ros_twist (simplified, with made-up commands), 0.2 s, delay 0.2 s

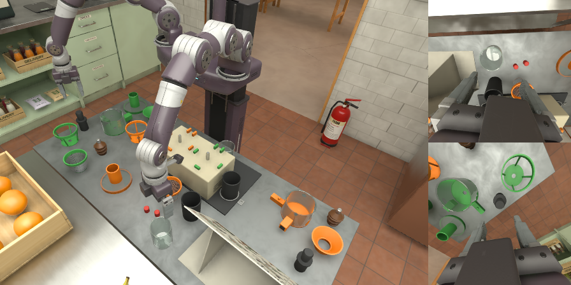R 462 -393 195, -1 0 -100, 90 -43 -1, 62. L 553 327 178, 0 0 -100, -16 -99 0, 94. Base. Camera 822 762 903, -56 -47 -68, -68 73 4

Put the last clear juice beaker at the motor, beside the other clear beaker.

right_twist: {linear: {x: -0.007, y: -0.013, z: -0.002}, angular: {x: 0.01, y: -0.01, z: 0.00}}
right_gripper: {position: 0.062}
left_twist: {linear: {x: -0.007, y: -0.013, z: 0.009}, angular: {x: 0.01, y: -0.01, z: 0.00}}
left_gripper: {position: 0.094}
cmd_vel: {linear: {x: 0.014, y: 0.028}, angular: {z: 0.01}}
